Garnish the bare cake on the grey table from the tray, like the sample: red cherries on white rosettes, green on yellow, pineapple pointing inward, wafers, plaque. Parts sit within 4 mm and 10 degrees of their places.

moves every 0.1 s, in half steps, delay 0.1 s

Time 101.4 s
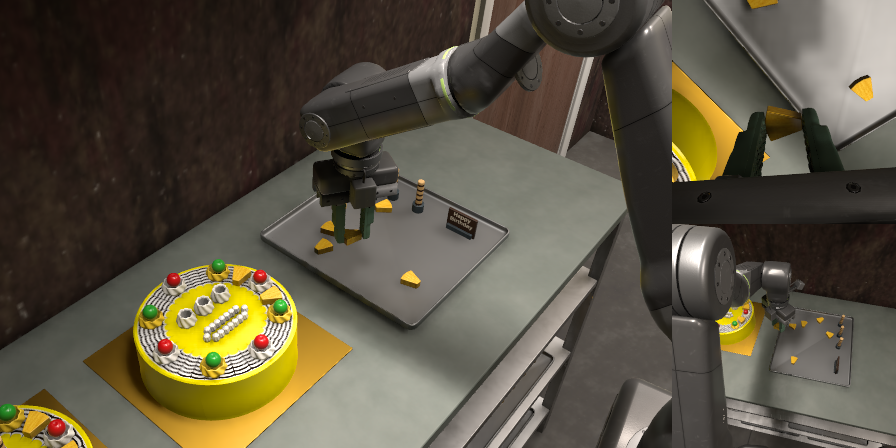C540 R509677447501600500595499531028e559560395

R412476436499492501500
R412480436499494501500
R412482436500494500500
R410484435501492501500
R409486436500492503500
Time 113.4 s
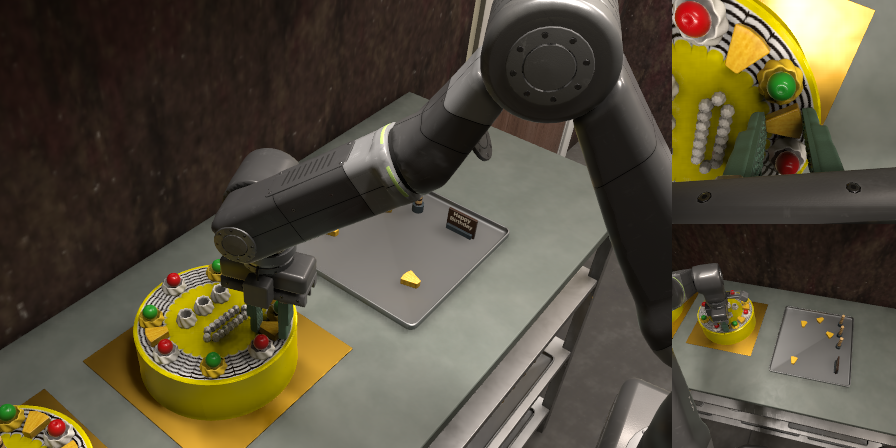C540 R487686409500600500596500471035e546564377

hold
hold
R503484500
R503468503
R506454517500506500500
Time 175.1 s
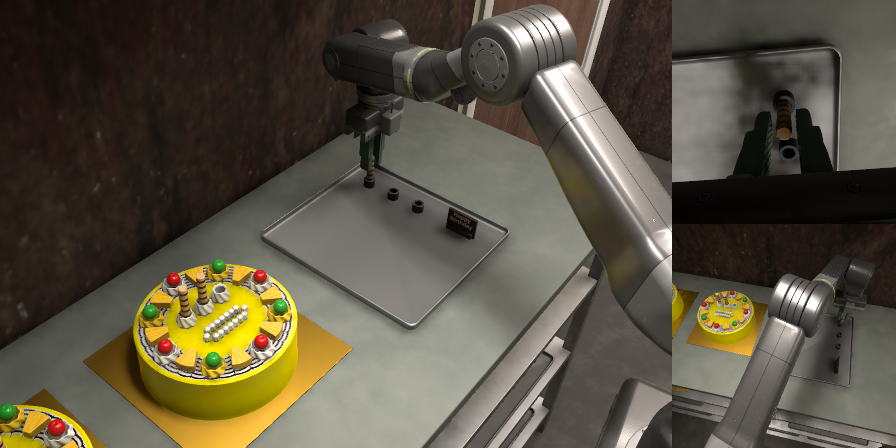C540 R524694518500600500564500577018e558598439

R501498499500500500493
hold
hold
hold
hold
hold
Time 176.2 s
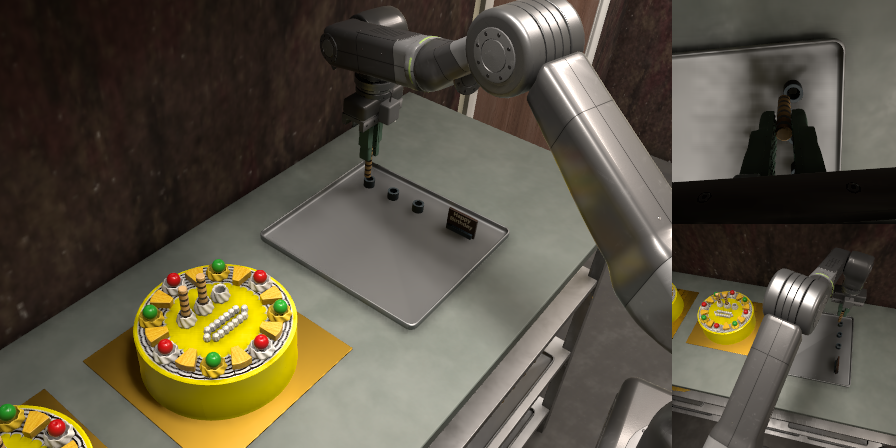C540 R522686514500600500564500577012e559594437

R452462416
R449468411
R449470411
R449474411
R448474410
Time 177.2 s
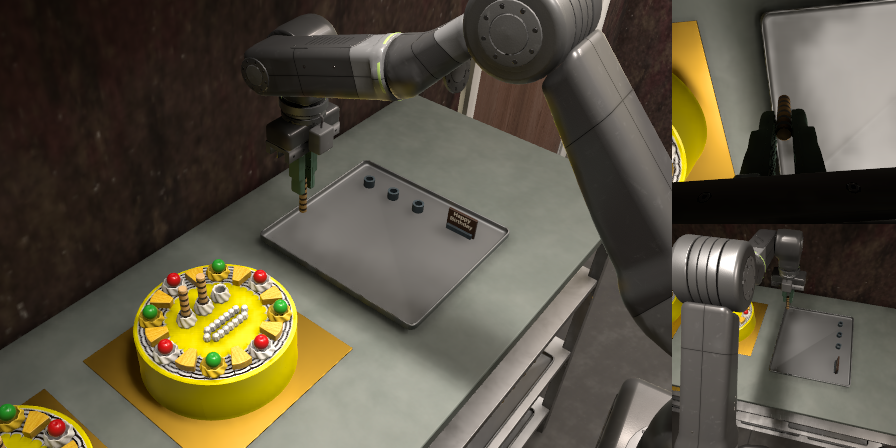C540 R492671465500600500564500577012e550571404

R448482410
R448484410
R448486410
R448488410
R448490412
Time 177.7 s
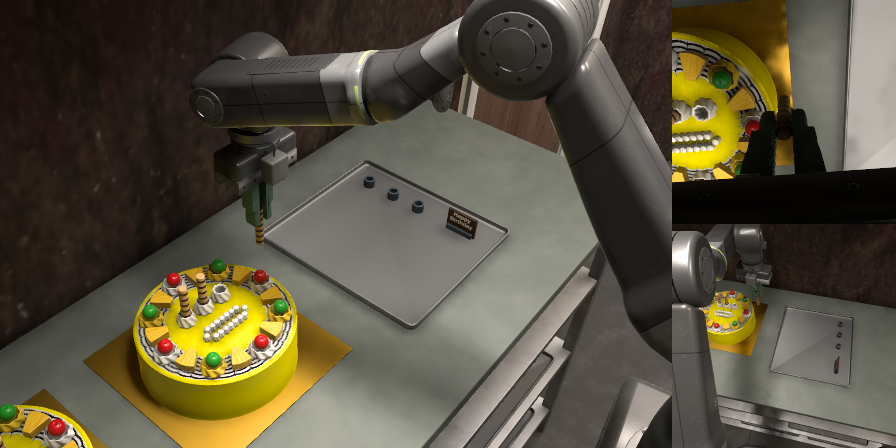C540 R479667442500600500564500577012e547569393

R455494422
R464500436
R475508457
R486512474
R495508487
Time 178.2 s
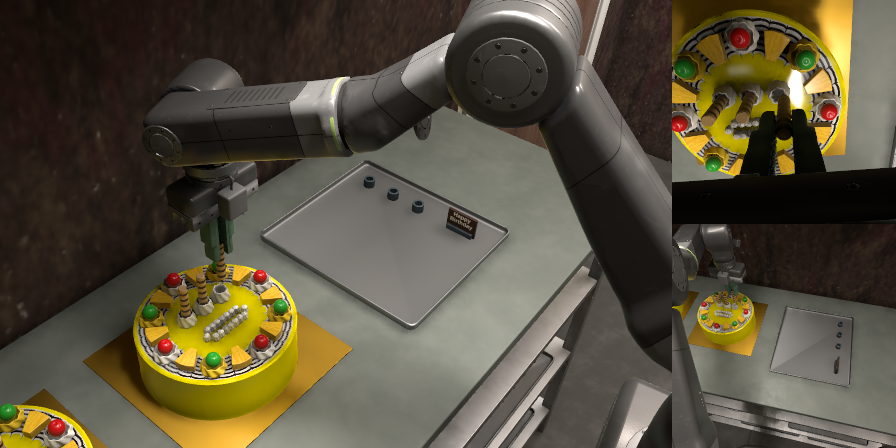C540 R468668425500600500564500577012e542570384

hold
hold
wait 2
R503500503
hold
hold
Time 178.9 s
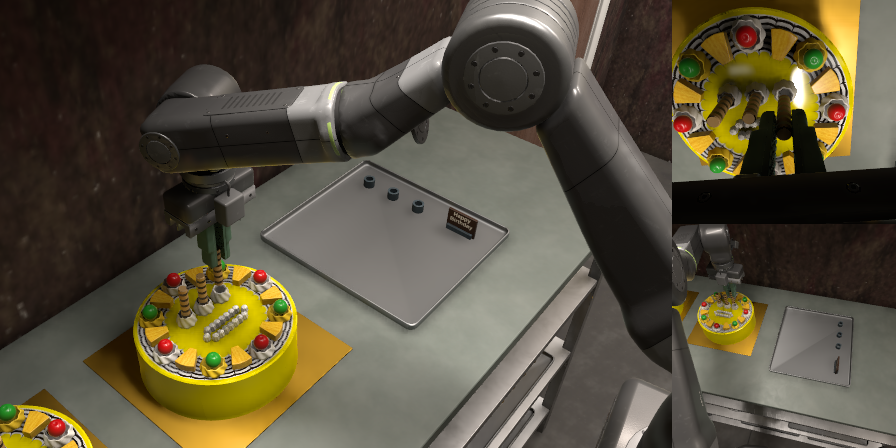C540 R468668425500600500564500577012e541570384

R503498500
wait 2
R503506500
R501514499
R501518499
R501518499
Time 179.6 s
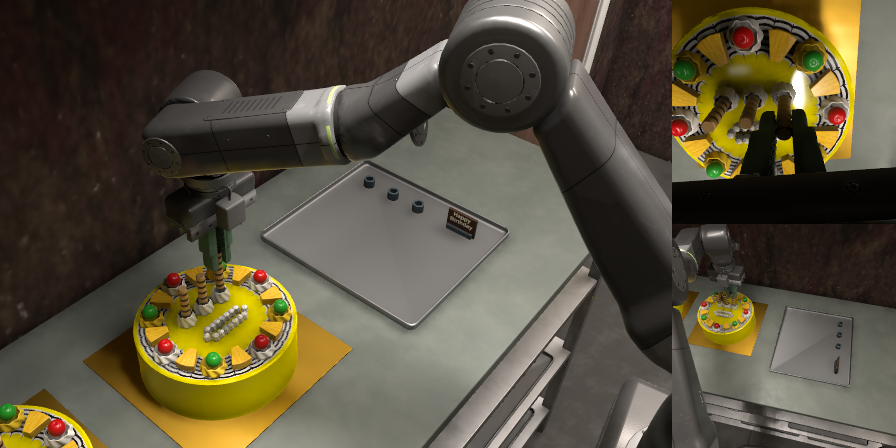C540 R468671425500600500564500577012e540571384

R501518499
R501516499
R503510500
R503506500
hold
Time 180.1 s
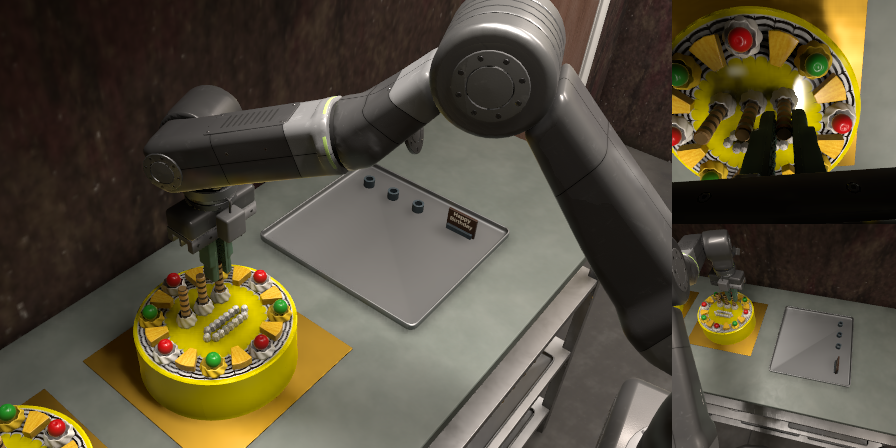C540 R468675424500600500564500577012e539572384

hold
hold
R503498500500500500506
hold
hold
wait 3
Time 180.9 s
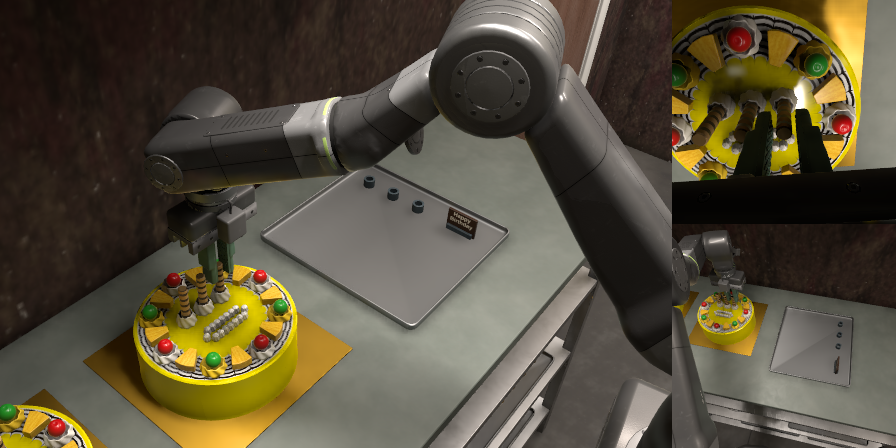C540 R468675424500600500564500577018e539572384

hold
hold
R500476500
R506454503500502500500
R530444518500518500500
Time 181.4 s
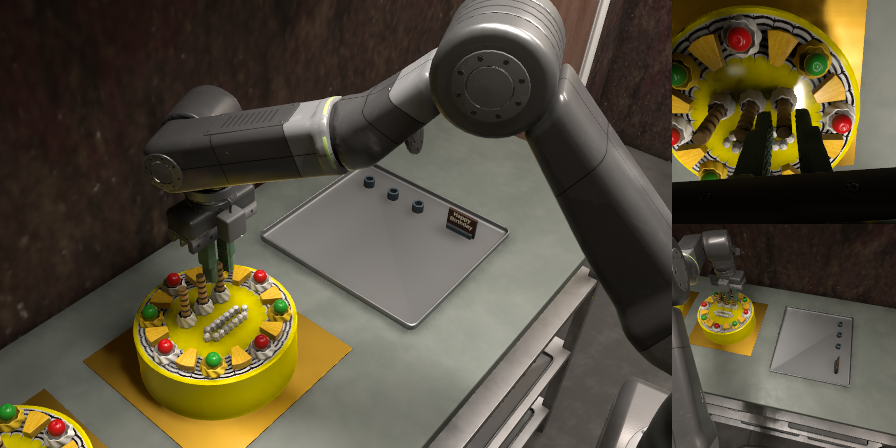C540 R468672425500600500564500577018e541571384

R556450537500532500540
R579472550500538500540
R592492557500540500540
R595504559500542500540
R595510559500542500530
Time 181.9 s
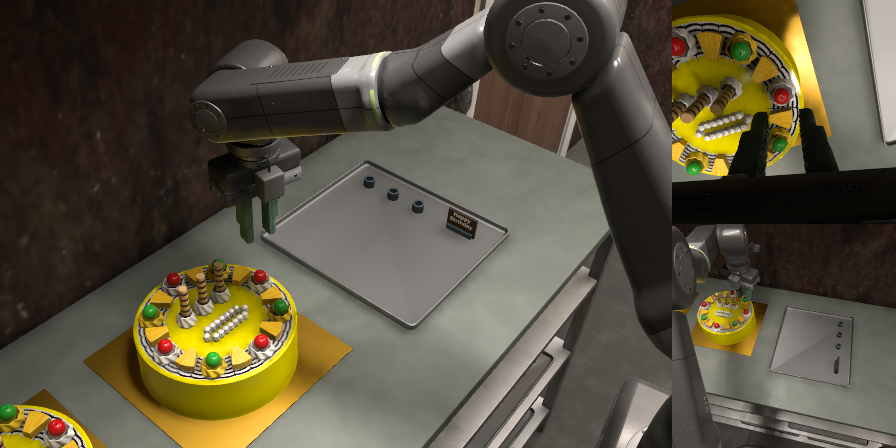C540 R486664436500600500584500554045e554562389

R594516561500540500500
R594520561500540500500
R594522558501540499500
R592522557501540499500
R592524557500540500500
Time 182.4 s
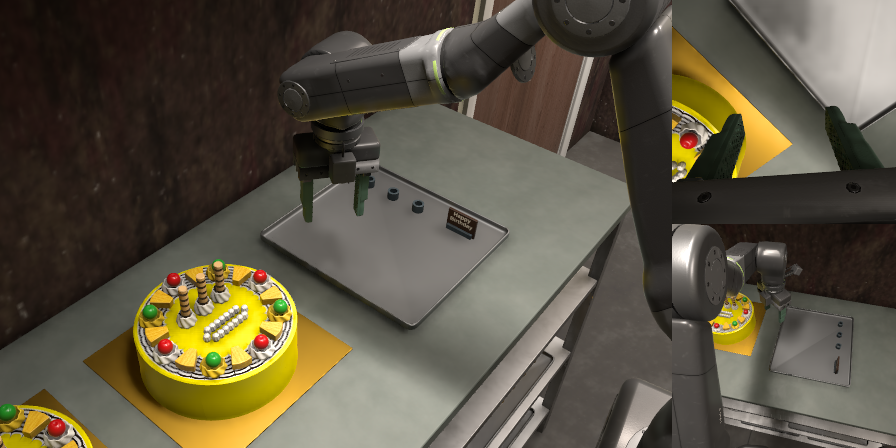C540 R509669451500600500598500521064e562559395

R594526558500540500500
R592528557501540499500
R589530557501540499500
R589532557500538500500
R591534555500538500500
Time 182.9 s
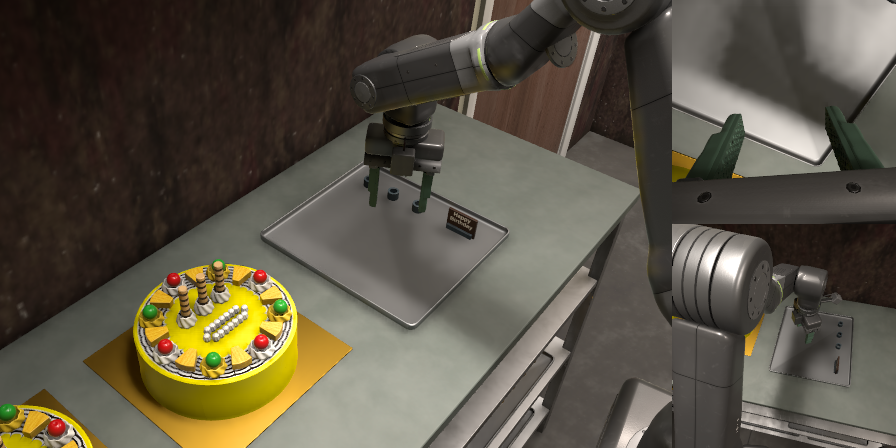C540 R534677467500600500599500483064e570559406

R589536557501540499500
R586538554501540499500
R575538546501540499500
R560534535500538500500
R539530523500526500500
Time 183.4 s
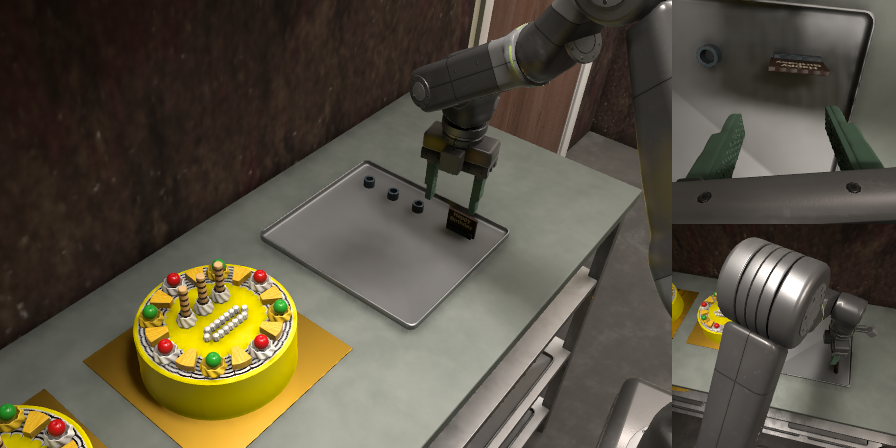C540 R559688483500600500583500445064e578565421

R523522513501514499500
R510512504
hold
hold
hold
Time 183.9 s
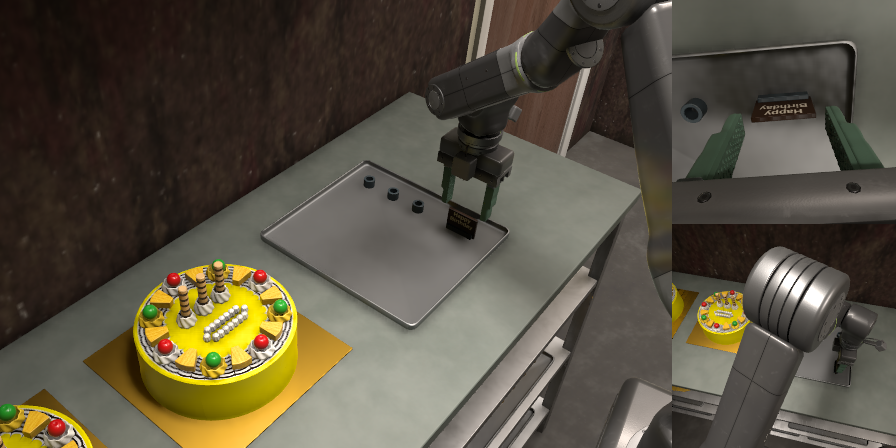C540 R563693486500600500578500437064e579567424

hold
hold
R498498496
hold
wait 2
R500512497
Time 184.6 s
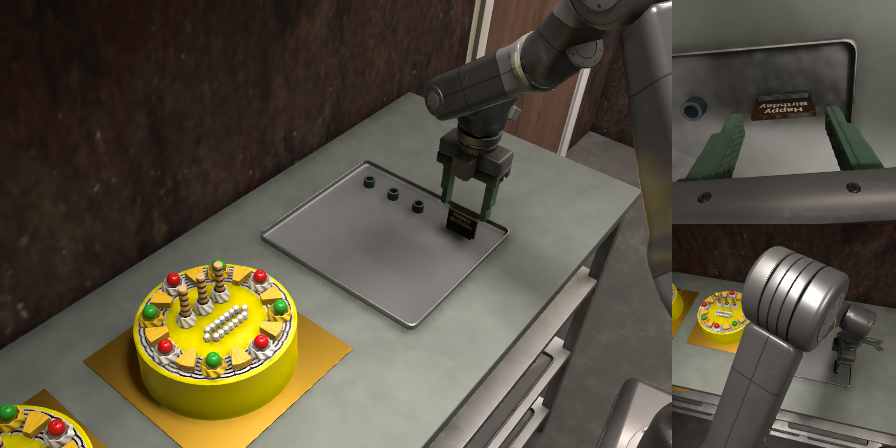C540 R563693486500600500578500437064e578567424

R499526499
R499530499
R500524497501502501490
R501514496
R501506499500500500500
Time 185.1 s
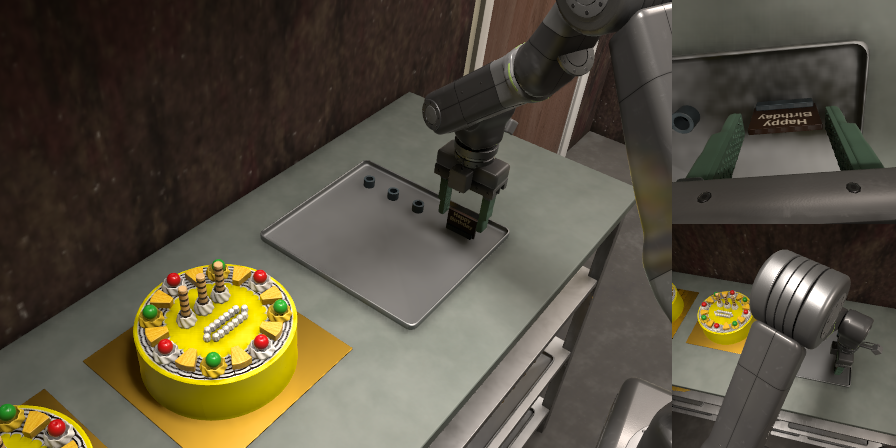C540 R563699486500600500577500436064e577570427

hold
hold
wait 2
R500486497
R498468496500498500500
R485450486500484500500
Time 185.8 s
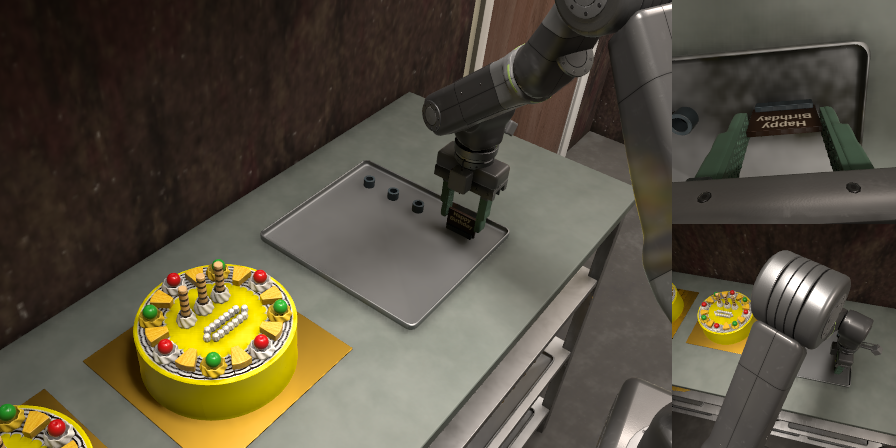C540 R562699486500600500577500437055e577570427

R471442473500470500500
R451444456500464500500
R435450444500464500500
R425460437500464500500
R422466434500462500500
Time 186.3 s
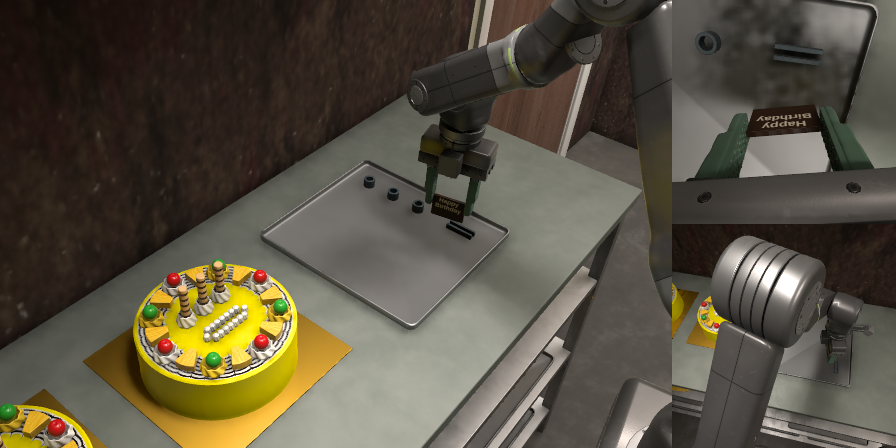C540 R552685478500600500591500458055e576562415

R422470432500462500500
R422472432500464500500
R420476433499464501500
R420480433499464501500
R420482433500464500500
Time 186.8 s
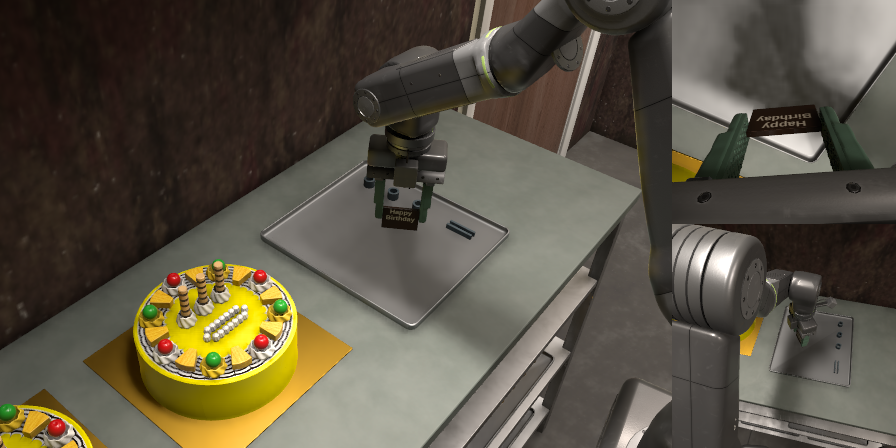C540 R528677458500600500600500496055e567557399

R419482432500464500500
R419484432499464501500
R422486432499464501500
R420488433499464501500
R419490432500464500500
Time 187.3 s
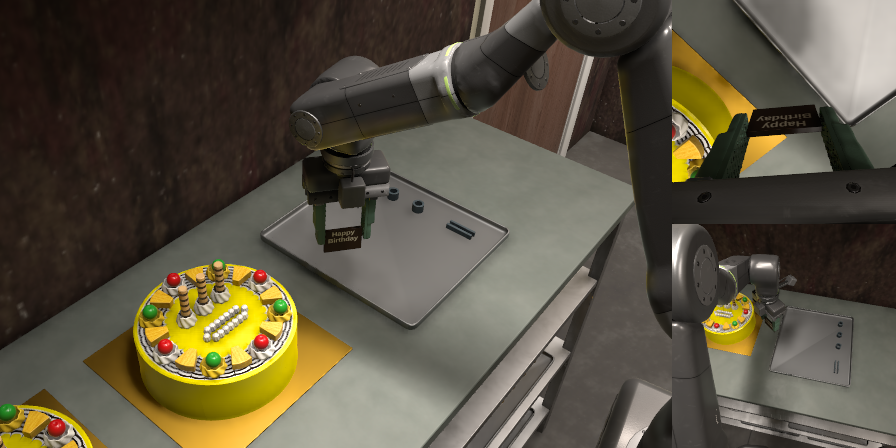C540 R508673442500600500596500526055e561558391

R419492432500464500500
R419494432499462501500
R420496433499462501500
R422500434499464501500
R432504441499464501500
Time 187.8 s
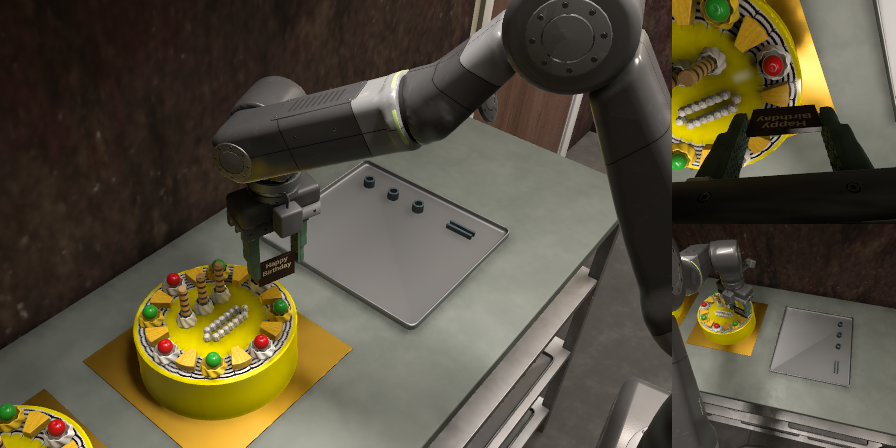C540 R483672421501600500579500561055e549563381

R443508452501466501500
R462512467501476501500
R480514481499488501500
R493508493499496501500
hold
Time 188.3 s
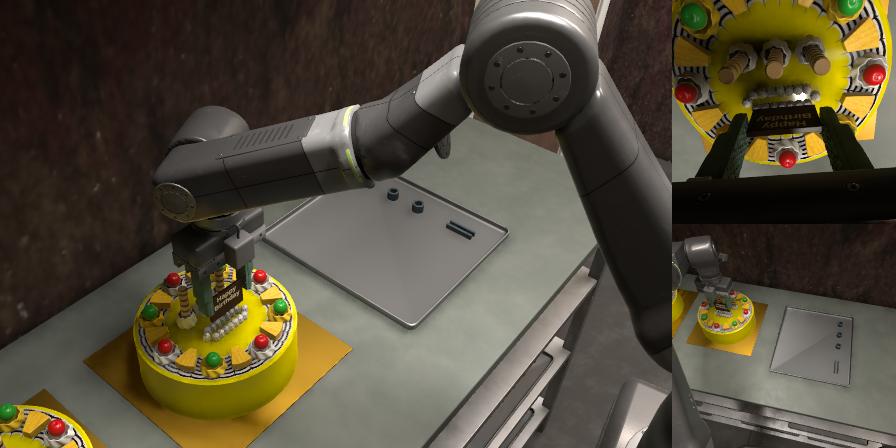C540 R472674412500600500564500577055e543567377

hold
hold
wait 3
R503500503
hold
hold
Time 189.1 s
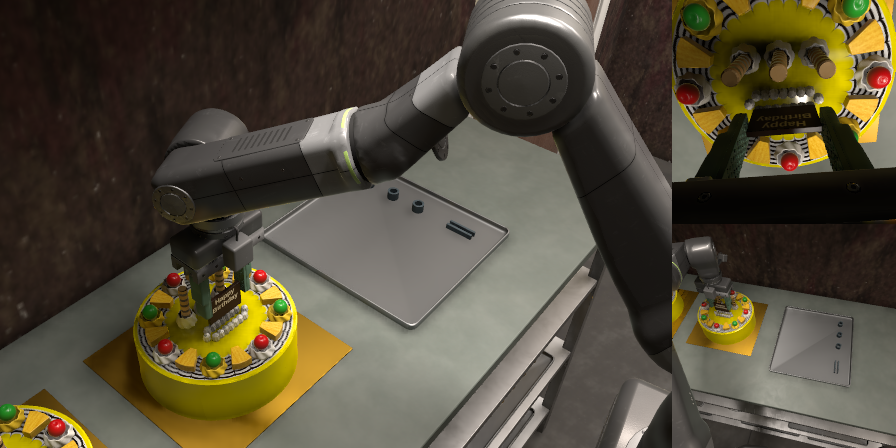C540 R471675412500600500564500577055e543567377

R503498500
hold
R503502500
R501508499
R501514499
R501516499
R503514500
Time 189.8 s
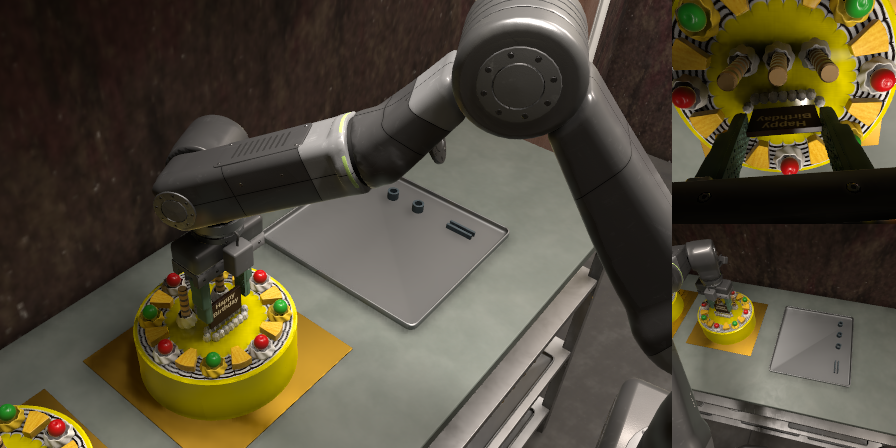C540 R471678412500600500564500577055e541568378

R503514500
R503512500
R500508500
hold
hold
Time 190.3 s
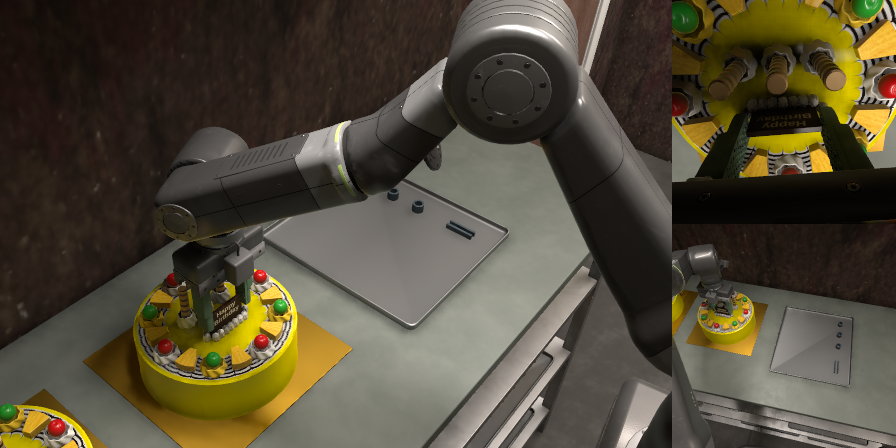C540 R471681412500600500564500577055e540570378

R503498500
hold
hold
R503498500500500500507
hold
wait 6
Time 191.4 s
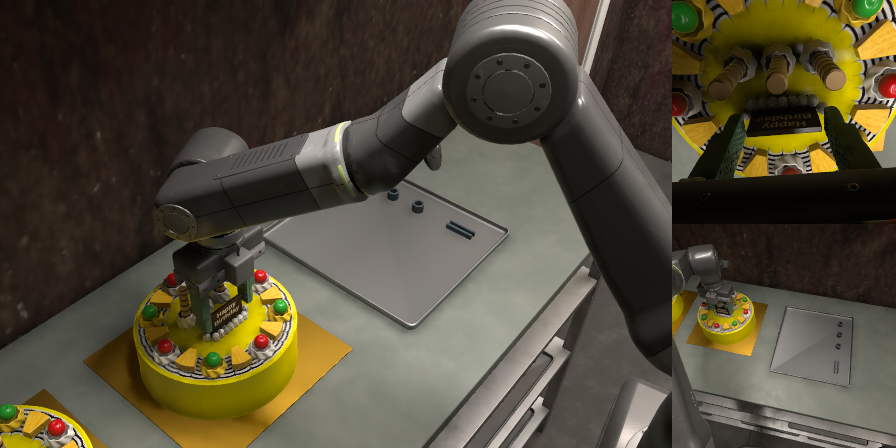C540 R471681412500600500564500577062e540570378

hold
hold
R501480499
R504460498
R513440493
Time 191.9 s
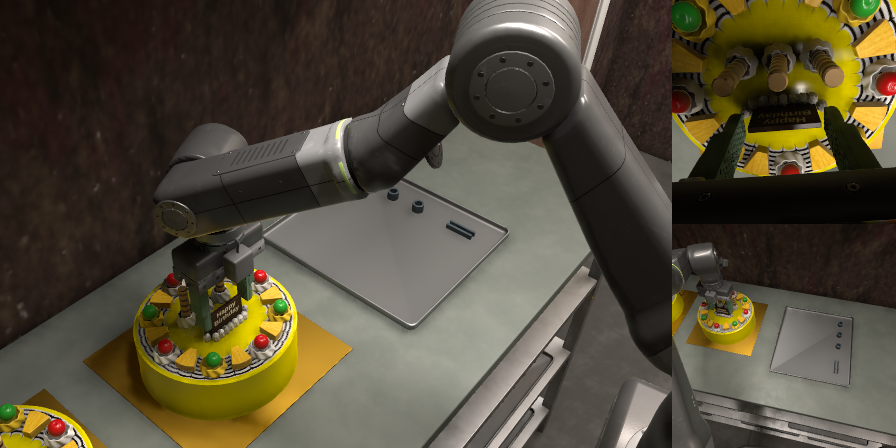C540 R471678411500600500564500577062e541569378

R521428484500500500537
R529418478
R536414473
R539412471
R536414471
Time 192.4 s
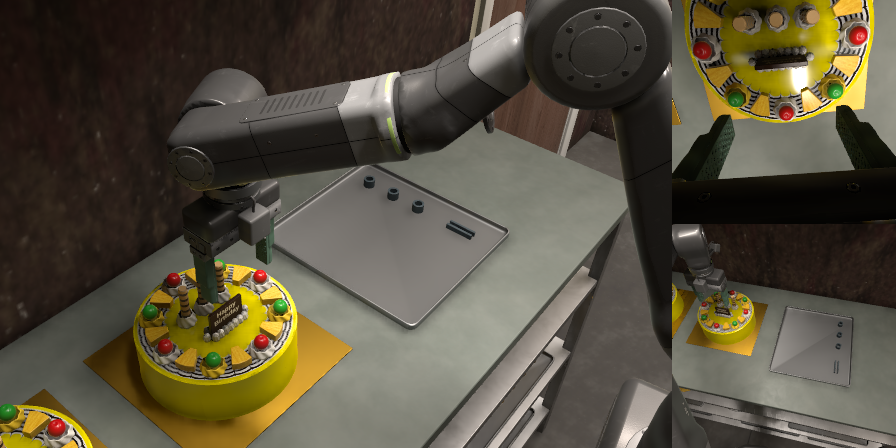C540 R479655405500600500564500577100e556556372

R533426474
R529440478
R522458485
R515474490
R508486494
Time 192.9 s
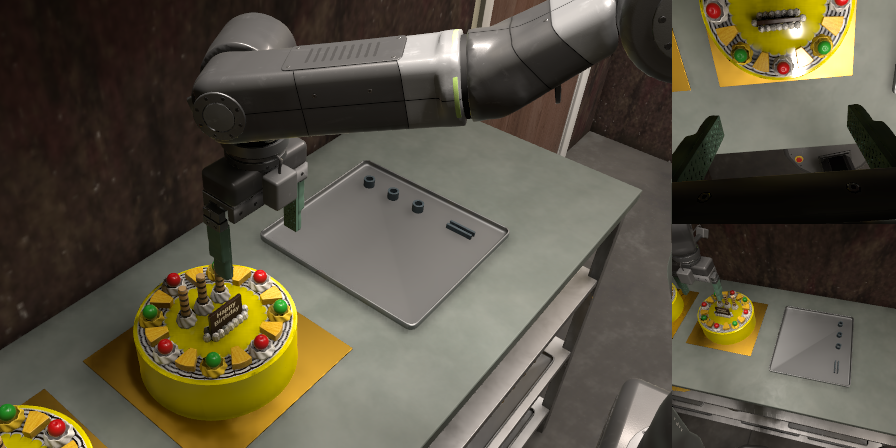C540 R485641400500600500564500577099e566550369

hold
R503498500
hold
hold
hold
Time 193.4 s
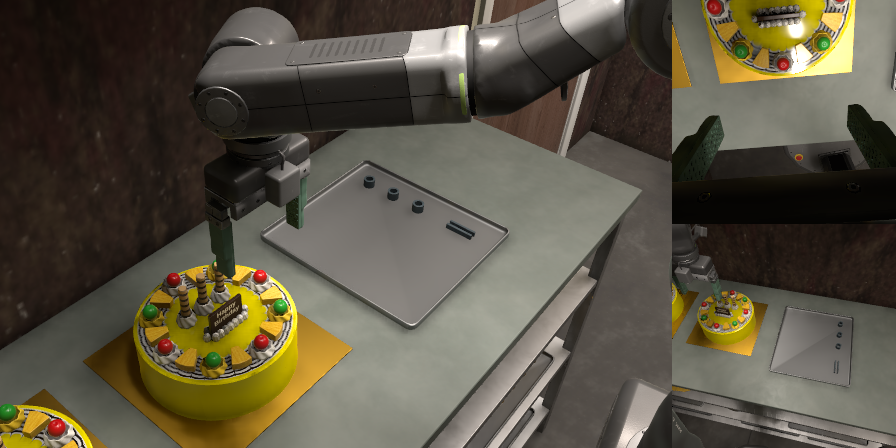C540 R486640400500600500564500577099e567550368

hold
hold
hold
hold
hold
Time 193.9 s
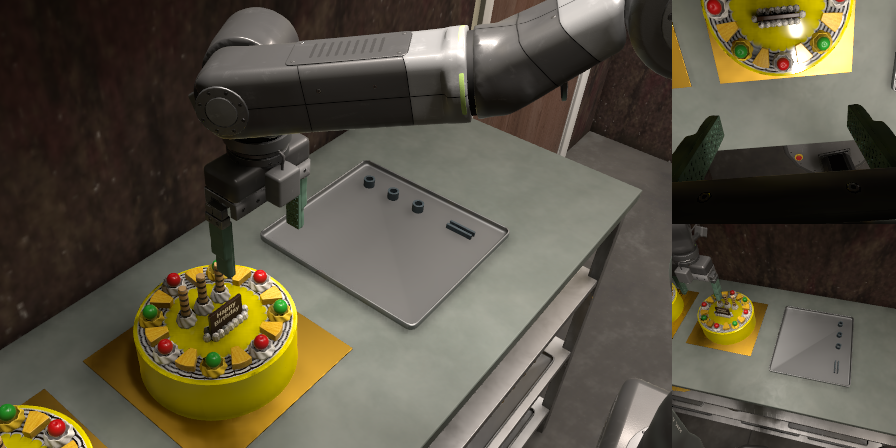C540 R486640400500600500564500577099e567550369

done
